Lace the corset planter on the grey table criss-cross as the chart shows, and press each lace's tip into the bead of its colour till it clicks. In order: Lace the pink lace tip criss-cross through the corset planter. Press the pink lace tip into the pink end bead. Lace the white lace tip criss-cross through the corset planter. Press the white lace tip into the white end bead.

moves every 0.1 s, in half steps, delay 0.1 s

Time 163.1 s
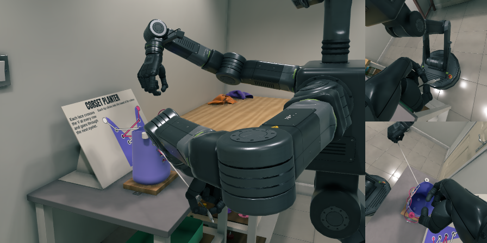C514 R484548535529596507458519411006t518532606i518563608m506543574r490541566l478539560e547529564 L516597423496599488408491462000t517464606i519447608m507455562r490458556l478459551e526540353

L489482527518498508500
L483474540524498513500
L476468553529498515500
L474464558533498516500
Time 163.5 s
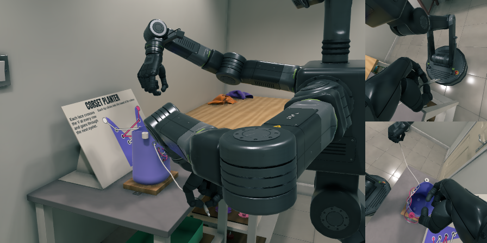C514 R484548535529596507458519411006t518532606i518563608m506543574r490541566l478539560e547529564 L513594428490600499409491460000t518464606i519447608m507455562r490458556l478459551e526539353

L472464559536498517500
L472464559536498517500
L473464561536498517500
L473464561534498518500
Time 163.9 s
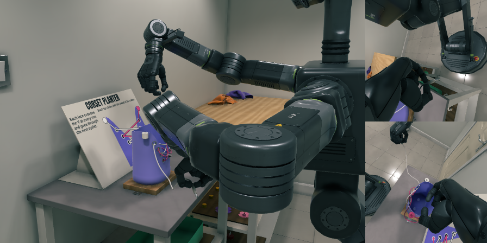C514 R484548535529595507458519411006t518532606i518563608m506543574r490541566l478539560e547529564 L507587441479595522411490456000t518464606i519447608m507455562r490458556l478459551e526539353

L471464561536498517500
L472466563536498517500
L470466566536496519500
L470466566536496519500
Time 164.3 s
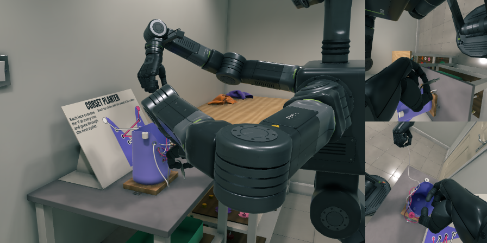C514 R484548535529596507458519411006t518532606i518563608m506543574r490541566l478539560e547529564 L500579454468584544413491452000t518464606i519447608m507455562r490458556l478459551e524540355

L467464569536498517500e480504516
L467464573536498517500
L466464576536498517500
L467466575534498518500
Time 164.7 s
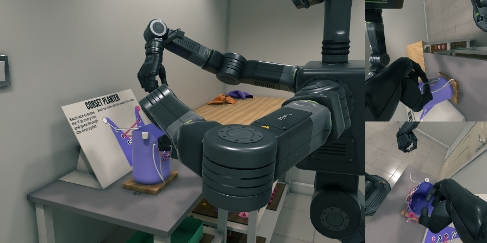C514 R484548535529596507458519411006t518532606i518563608m506543574r490541566l478539560e547529564 L492572469457566562415493449000t518464606i519447608m507455562r490458556l478459551e520541358

L464464577536498519500
L464464577536498519500
L467466573533496516500
L468470571531496515500
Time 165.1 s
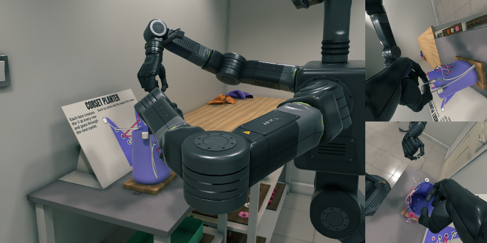C514 R484548535529596507458519411006t518532606i518563608m506543574r490541566l478539560e547529564 L484564485450543575416496446000t518464606i519447608m507455562r490458556l478459551e513546365

L469478566526498512500
L470490559519500510500
L475500549511500507500e476520545
L478504540e479512537
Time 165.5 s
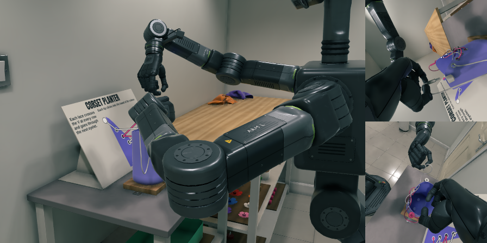C514 R484548535529596507458519411006t518532606i518563608m506543574r490541566l478539560e547529564 L477560498446525580417498444000t518464606i519447608m507455562r490458556l478459551e507553375

L485506529
L492506518
L499502509
hold
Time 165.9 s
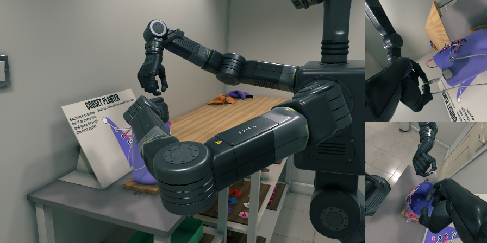C514 R484548535529595507458519411006t518532606i518563608m506543574r490541566l478539560e547529564 L473561505445522581417498444000t518464606i519447608m507455562r490458556l478459551e503555381

hold
hold
hold
hold
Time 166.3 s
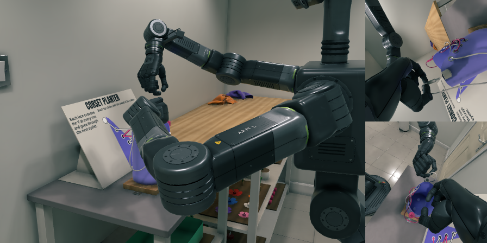C514 R484548535529596507458519411006t518532606i518563608m506543574r490541566l478539560e547529564 L473561505445522581417498444000t518464606i519447608m507455562r490458556l478459551e503555381

hold
hold
hold
hold
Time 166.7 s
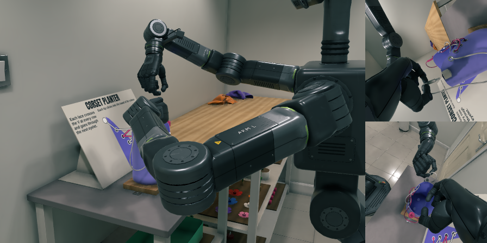C514 R484548535529596507458519411006t518532606i518563608m506543574r490541566l478539560e547529564 L472561505445522581417498444000t518464606i519447608m507455562r490458556l478459551e503555381

hold
hold
hold
hold
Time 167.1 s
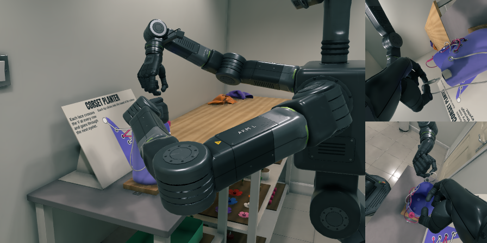C514 R484548535529596507458519411006t518532606i518563608m506543574r490541566l478539560e547529564 L472561505445522581417498444000t518464606i519447608m507455562r490458556l478459551e503555381

hold
hold
hold
hold
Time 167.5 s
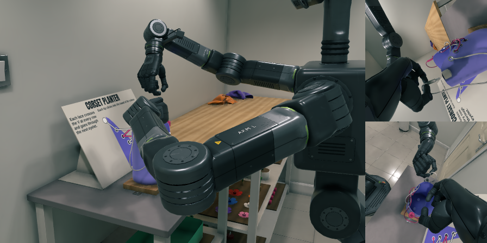C514 R484548535529596507458519411006t518532606i518563608m506543574r490541566l478539560e547529564 L472561505445522581417498444000t518464606i519447608m507455562r490458556l478459551e503555381

L501500504501500497500
L501504504502500495500
L501510504502500493500
L501512504500500494500
